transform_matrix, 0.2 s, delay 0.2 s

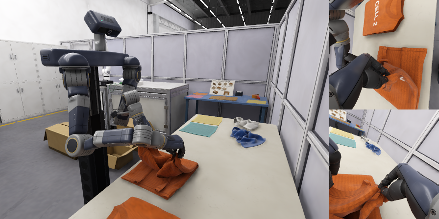R 535 -88 951, 1 44 -90, 58 73 36, 0, tips 9 39 123, 21 45 124, 5 53 128, -12 48 122, -28 49 109. L 372 -91 962, 2 41 -91, -70 65 28, 0, tips 13 -43 124, 23 -54 127, 3 -45 123, -12 -47 122, -28 -49 109. Base. Camera 817 -761 1346, -44 86 -25, 89 45 1
right matrix: -0.815 0.579 0.013 0.535 0.525 0.730 0.438 -0.088 0.244 0.364 -0.899 0.951; gripper: 0.000; thumb: 0.009 0.039 0.123; index: 0.021 0.045 0.124; middle: 0.005 0.053 0.128; ring: -0.012 0.048 0.122; little: -0.028 0.049 0.109
left matrix: -0.711 -0.703 0.022 0.372 -0.635 0.654 0.411 -0.091 -0.303 0.278 -0.912 0.962; gripper: 0.000; thumb: 0.013 -0.043 0.124; index: 0.023 -0.054 0.127; middle: 0.003 -0.045 0.123; ring: -0.012 -0.047 0.122; little: -0.028 -0.049 0.109
base: 0.000 0.000 0.000

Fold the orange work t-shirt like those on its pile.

right matrix: -0.816 0.578 0.017 0.540 0.557 0.779 0.287 -0.045 0.152 0.243 -0.958 0.995; thumb: 0.019 0.074 0.105; index: 0.019 0.027 0.114; middle: 0.005 0.036 0.119; little: -0.027 0.049 0.109
left matrix: -0.714 -0.700 0.018 0.377 -0.673 0.693 0.258 -0.040 -0.193 0.172 -0.966 1.009; thumb: 0.021 -0.078 0.104; index: 0.018 -0.028 0.115; middle: 0.005 -0.040 0.120
